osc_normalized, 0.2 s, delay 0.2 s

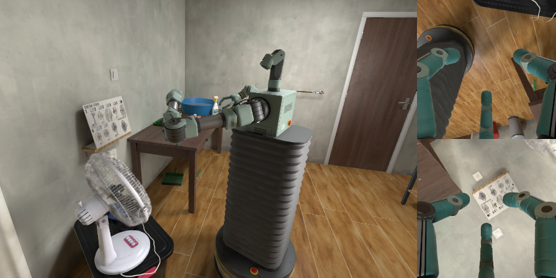R 460 -226 1105, 57 61 -55, 11 61 78, 51, tips 0 -34 147, 29 17 147, -29 17 147. L 443 317 1006, 0 0 -100, 91 41 0, 80, tips 0 48 147, 41 -24 147, -42 -24 146. Base. Camera -347 1154 1443, 52 -78 -35, -82 -57 4

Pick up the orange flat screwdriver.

[0.000, 0.000, 0.000, 0.000, 0.000, 0.000, 0.27, 0.000, 0.000, 0.000, 0.000, 0.000, 0.000, 0.000, 0.000, 0.000, 0.000, 0.000, 0.000, 0.000, 0.000, 0.000, -0.13, 0.000, 0.000, 0.000, 0.000, 0.000, 0.000, 0.000, 0.000, 0.000, 0.176, -0.364, 0.007]
